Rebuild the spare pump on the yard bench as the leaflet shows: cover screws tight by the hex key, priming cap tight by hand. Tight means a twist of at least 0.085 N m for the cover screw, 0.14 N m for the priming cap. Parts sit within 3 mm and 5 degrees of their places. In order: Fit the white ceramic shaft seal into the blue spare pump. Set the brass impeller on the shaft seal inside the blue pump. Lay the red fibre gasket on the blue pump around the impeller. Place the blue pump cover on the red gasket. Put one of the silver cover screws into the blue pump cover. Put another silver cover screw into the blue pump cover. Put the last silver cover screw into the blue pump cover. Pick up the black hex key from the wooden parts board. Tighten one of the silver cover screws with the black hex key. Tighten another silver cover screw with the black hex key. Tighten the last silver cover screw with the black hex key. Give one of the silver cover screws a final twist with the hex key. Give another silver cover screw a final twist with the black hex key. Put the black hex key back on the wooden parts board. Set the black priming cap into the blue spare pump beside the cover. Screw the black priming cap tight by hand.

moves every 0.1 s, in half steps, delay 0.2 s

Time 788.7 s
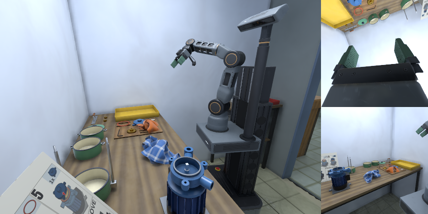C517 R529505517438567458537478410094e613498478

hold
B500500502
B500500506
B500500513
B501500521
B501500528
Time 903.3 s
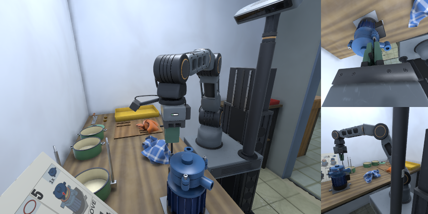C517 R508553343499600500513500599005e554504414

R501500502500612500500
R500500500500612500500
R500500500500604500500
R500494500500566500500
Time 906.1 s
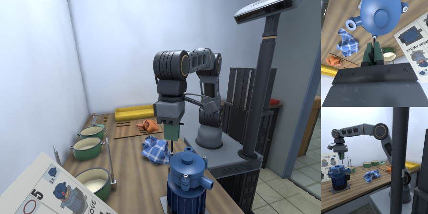C517 R508551343500600500479500402005e553504414

R500500500500492500500
R500500500
hold
hold
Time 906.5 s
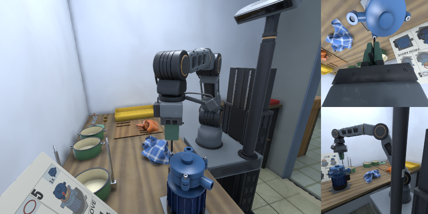C517 R508551343500600500490500401005e553504414

hold
R500502500
R500504500
R500510500
R500512500
R500508500
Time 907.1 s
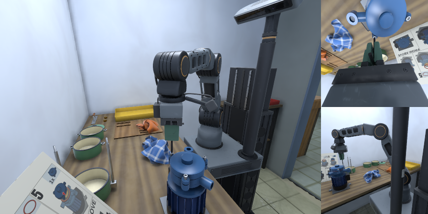C517 R508552343500600500490500401005e553504414

hold
hold
R500500500500546500500
R500500500500592500500
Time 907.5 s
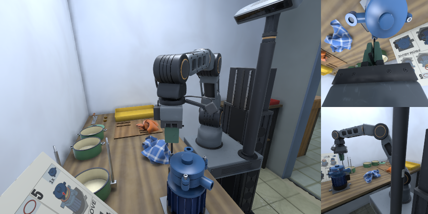C517 R508553343500600500490500401005e554504414

R500500500500610500500
R500500500502612499500
R501500502502612499500
R501500502500612500500
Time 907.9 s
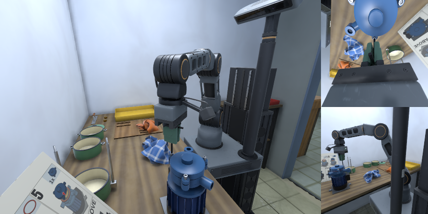C517 R508553343500600500432499427005e553504414

R501500502500610500500
R501500502502612499500
R501500502502612499500
R501500502502612499500
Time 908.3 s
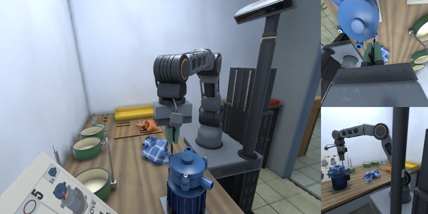C517 R508553343500600499400500501005e554504414

R501500502502612499500
R501500502502610499500
R501500502500610500500
R501500502500612500500
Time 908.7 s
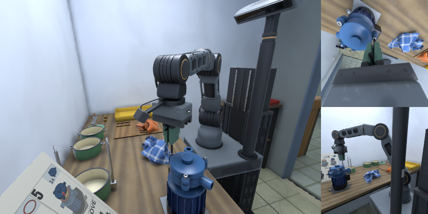C517 R508553343500600500433500575005e553504414

R501500502500612500500
R501500502502612499500
R501500502502612499500
R503500501500612500500
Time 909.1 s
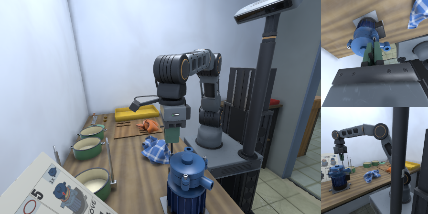C517 R508553343499600500510500600005e554504414

R503500501500612500500
R500500500500604500500
R500494500500566500500
R500490500500518500500
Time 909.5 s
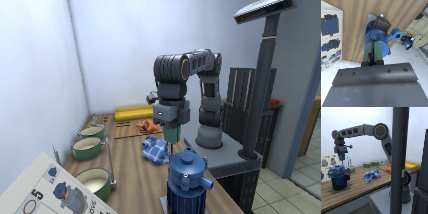C517 R508553343499600500580501560005e554504414

R500488500499458498500
R500496500499412498500
R500500500500392500500
R500500500500388500500
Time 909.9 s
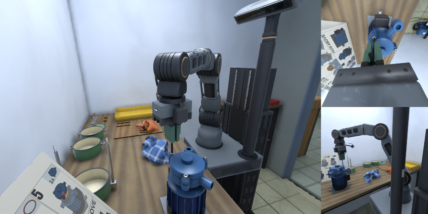C517 R508552343500600500578500562005e553504414

R500500500500388500500
R500500500500390500500
R500500500500388500500
R500500500500388500500
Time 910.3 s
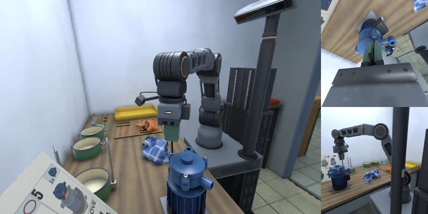C517 R508552343500600500507500600005e554504414

R500500500500388500500
R501498502500390500500
R500498500500390500500
R498500501500388500500
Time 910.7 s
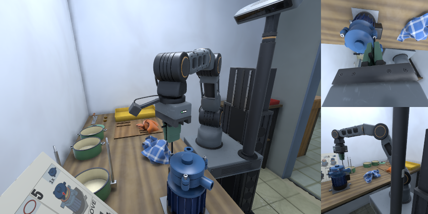C517 R508552343500600500431500572005e554504414

R500500500502388499500
R500500500502388499500
R500500500500390500500
R500500500500388500500
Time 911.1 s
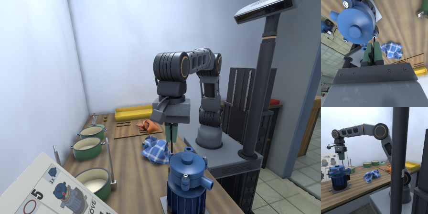C517 R508552343500600500400500498005e553504414

R500500500500388500500
R500500500499388498500
R500500500499388498500
R500500500500394500500
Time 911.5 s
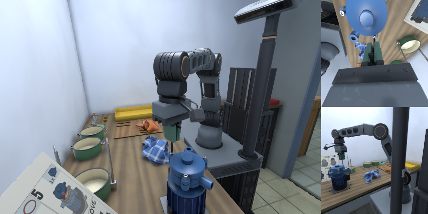C517 R508552343500600500434500425005e553504414

R500500500500420500500
R500500500500450500500
R498506501500476500500
R500510500
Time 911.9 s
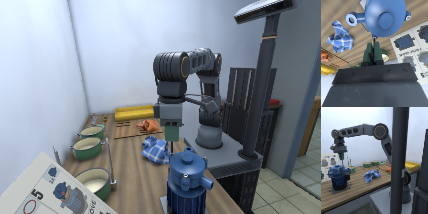C517 R508552343500600500496500400005e553504414

R500508500
hold
hold
R501500502500546500500
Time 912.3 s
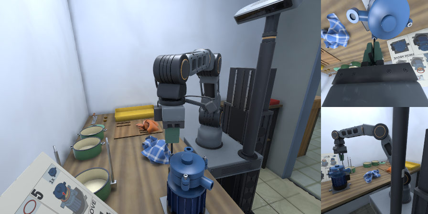C517 R508553343500600500502500400005e553504414

R501500502500592500500
R500500500500610500500
R500500500500610500500
R500500500500612500500
